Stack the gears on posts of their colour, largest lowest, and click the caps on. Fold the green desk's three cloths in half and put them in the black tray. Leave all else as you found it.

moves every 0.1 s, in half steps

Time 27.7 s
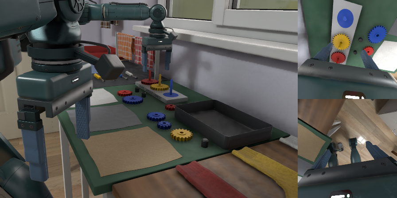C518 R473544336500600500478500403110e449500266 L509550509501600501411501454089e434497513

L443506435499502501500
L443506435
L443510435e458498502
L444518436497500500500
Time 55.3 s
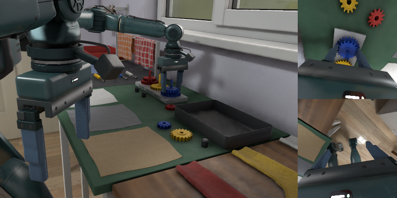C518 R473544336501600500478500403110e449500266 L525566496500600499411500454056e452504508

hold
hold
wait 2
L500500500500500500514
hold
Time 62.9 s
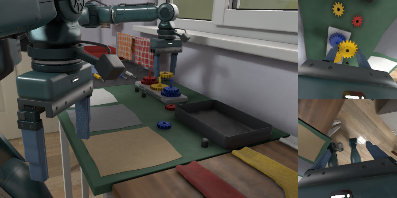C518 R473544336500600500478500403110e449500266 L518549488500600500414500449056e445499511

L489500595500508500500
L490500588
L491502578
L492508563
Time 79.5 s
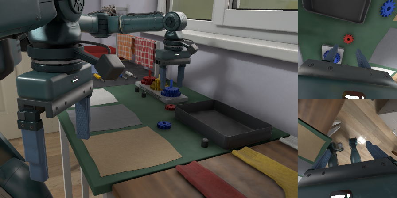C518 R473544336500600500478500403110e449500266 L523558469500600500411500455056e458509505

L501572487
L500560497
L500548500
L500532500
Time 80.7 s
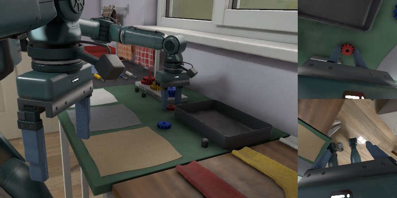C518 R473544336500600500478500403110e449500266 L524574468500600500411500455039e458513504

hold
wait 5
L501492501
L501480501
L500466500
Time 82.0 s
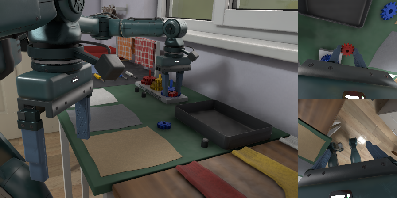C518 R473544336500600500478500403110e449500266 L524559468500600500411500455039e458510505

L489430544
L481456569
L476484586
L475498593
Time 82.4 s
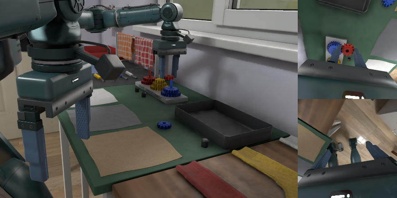C518 R473544336500600500478500403110e449500266 L520549482500600500411500455039e450503509

L475500593
L473500592
L473502592
L474502595e464478507
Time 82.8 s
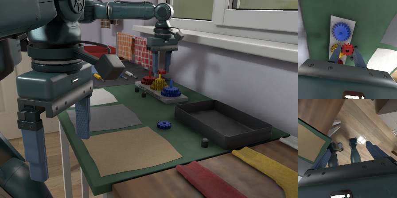C518 R473544336500600500478500403110e449500266 L514549502500600500411500455039e440495512

L475502593
L475500593
L473502592
L476500586
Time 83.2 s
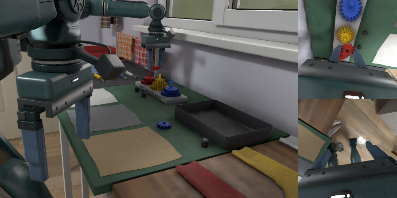C518 R473544336500600500478500403110e449500266 L509549519500600499411500455039e434491513

L477502576
L485508559
L489516542
L494520522
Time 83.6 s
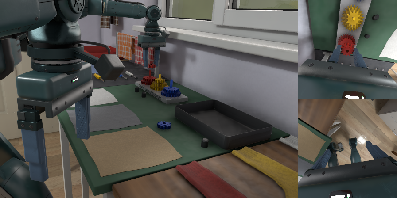C518 R473544336500600500478500403110e449500266 L505551534500600500411500455039e434491513

L498518509
L499510501
hold
hold
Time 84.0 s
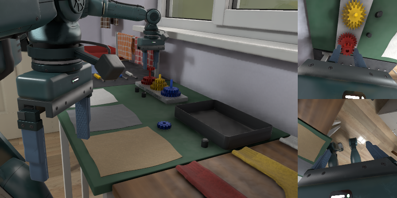C518 R473544336500600500478500403110e449500266 L504554536500600500411500455039e434491513

hold
L500502500
L501504499
L501506499
L501510499
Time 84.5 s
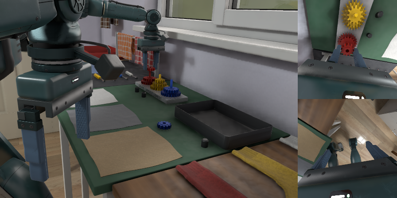C518 R473544336500600500478500403110e449500266 L505555536500600500411500455039e434491513

L500512500
L500512500
L500510500
L500510500
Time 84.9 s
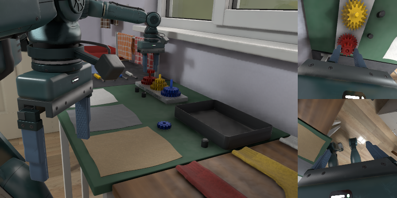C518 R473544336500600500478500403110e449500266 L505557536500600500411500455039e434491513

L500512500
L500512500
L500512500
L500512500
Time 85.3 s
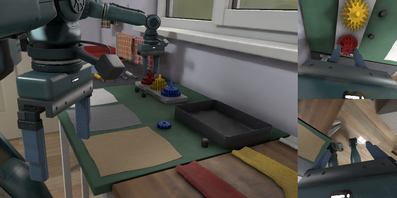C518 R473544336500600500478500403110e449500266 L505560536500600500411500455039e434492513

L500512500
L499512499
L499512499
L500510500
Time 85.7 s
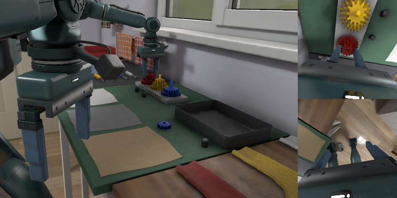C518 R473544336500600500478500403110e449500266 L504562536500600500411500455039e435492513

L500508500
hold
L500502500
hold
hold
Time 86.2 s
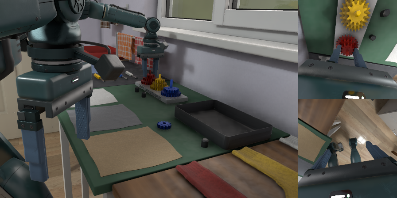C518 R473544336500600500478500403110e449500266 L504562536500600500411500455039e435492513

hold
hold
hold
L501502501499500501514
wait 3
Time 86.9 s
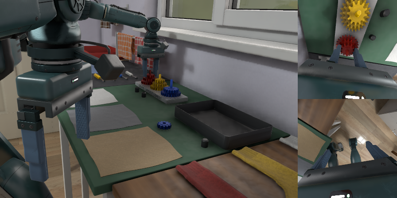C518 R473544336500600500478500403110e449500266 L505562536500600499411499455040e435492513

hold
hold
hold
hold
L500490500
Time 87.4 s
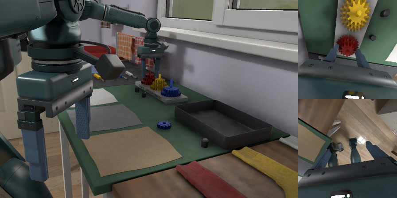C518 R473544336500600500478500403110e449500266 L505562536500600499411499455053e435492513

L500480500
L499466499
L500454494
L503450479
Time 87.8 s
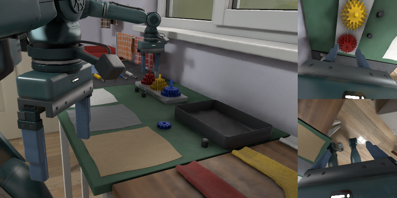C518 R473544337500600500478500403110e449500266 L504557536500600499411499455053e434491513

L506456457
L508474432
L508492413
L509502403500500500500
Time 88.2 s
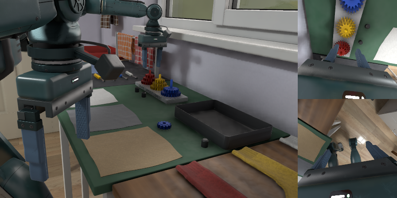C518 R473544336500600500478500403110e449500266 L506549525500600500411500455053e432489513

L509504403
L511502405
L511502405
L511502405
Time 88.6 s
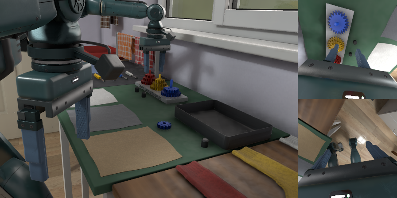C518 R473544336500600500478500403110e449500266 L508550501500600500411500455053e435491513

L511502405
L511504405
L511504405
L511502405500500500500
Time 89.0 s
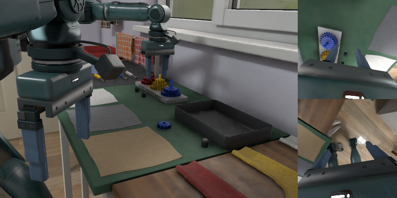C518 R473544337500600500478500403110e449500266 L511551480500600500411500455053e443497511

L512502406
L511502405
L509502406499500499503
L511502405e566536466
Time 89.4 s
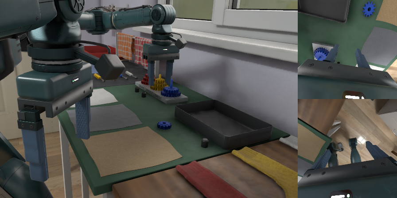C518 R473544336500600500478500403110e449500266 L513551463500600500411500454053e455506507

L511502405e571534457
L511504405500500500500e571536451
L511510407e565540446
L509528416e553536451
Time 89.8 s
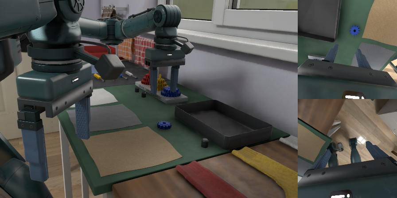C518 R473544336500600500478500403110e449500266 L516552440500600500411500454056e470514497

L506550430
L505568459
L502572483
L500564497
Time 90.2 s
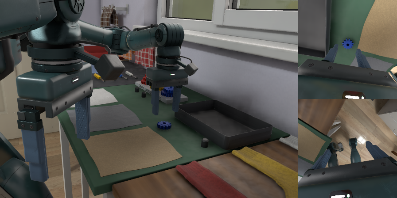C518 R473544336500600500478500403110e449500266 L517565430500600500411500454056e475521491

L500550500
L501536501
L500524500
hold
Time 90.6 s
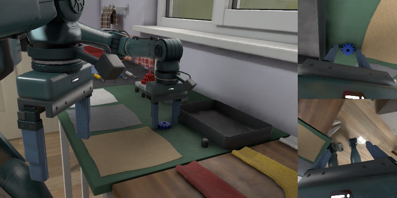C518 R473544336500600500478500403110e449500266 L517574430500600500411500454056e473524491

L500502500
hold
hold
L500500500500500500471
hold
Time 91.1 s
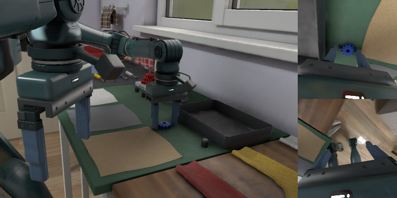C518 R473544336500600500478500403110e449500266 L517574430500600500411500454054e473524491

hold
hold
hold
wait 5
L500492500
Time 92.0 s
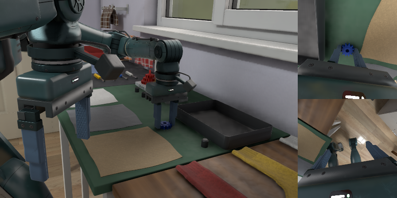C518 R473544336500600500478500403110e449500266 L517574430500600500411500454038e473524491

L500482500
L500466500
L500454500
L500440500
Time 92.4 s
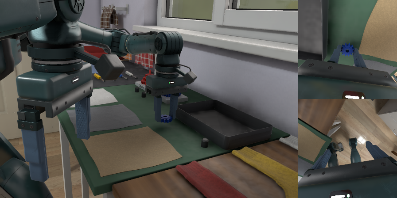C518 R473544336500600500478500403110e449500266 L517567430500600500411500454038e474522491

L502428504
L502424518
L503428538
L507454563
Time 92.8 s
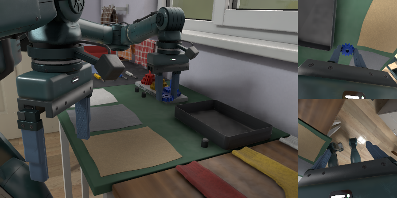C518 R473544336500600500478500403110e449500266 L517552433500600500411500454038e474517492

L511480583
L512496591
L512500591
L512500591
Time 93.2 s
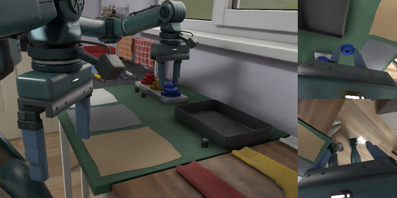C518 R473544337500600500478500403110e449500266 L519549452500600500411500454038e465511501

L513500593
L512502591
L513502593
L512500591
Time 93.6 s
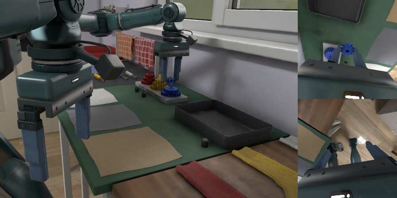C518 R473544336500600500478500403110e449500266 L522549472500600500411500454038e456506506

L512500591
L511500583
L511502575
L507510558
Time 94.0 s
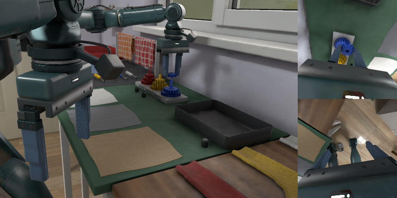C518 R473544337500600500478500403110e449500266 L524549488500600499411500454038e452504508

L505516542
L502518521
L500516508
L500510500
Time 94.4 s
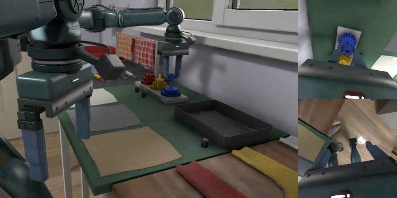C518 R473544336500600500478500403110e449500266 L525553496500600500411500454038e451503509

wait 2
L500500500
hold
L501502501
L503506500
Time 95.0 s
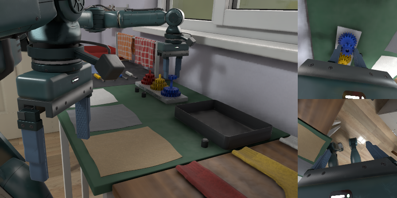C518 R473544336500600500478500403110e449500266 L525553496500600500411500454038e451504509

L501510499
L500510500
L500510500
L500512500
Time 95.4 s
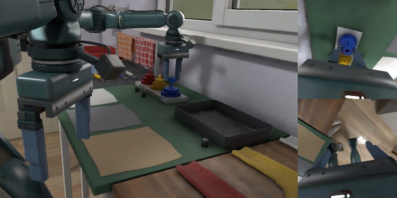C518 R473544336500600500478500403110e449500266 L525555496501600500411500454038e451504509

L500512500
L500512500
L500512500
L499512499
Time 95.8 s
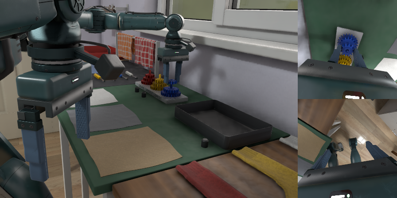C518 R473544336500600500478500403110e449500266 L525558496500600500411500454038e451504509

L500512500
L500510500
L500510500
L500512500
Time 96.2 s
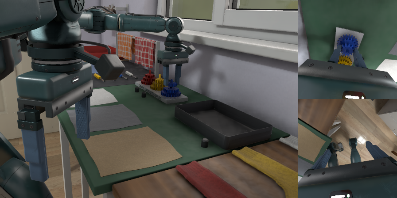C518 R473544336500600500478500403110e449500266 L525560496500600500411500454038e451504509

L500512500
L500510500
L500508500
L500506500
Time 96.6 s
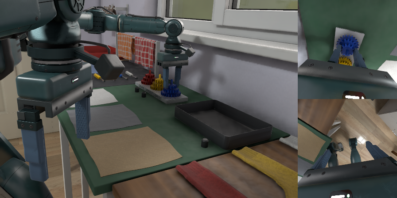C518 R473544336501600500478500403110e449500266 L525562496501600500411501454038e451505509

L500500500
hold
hold
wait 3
L500500500500500500514
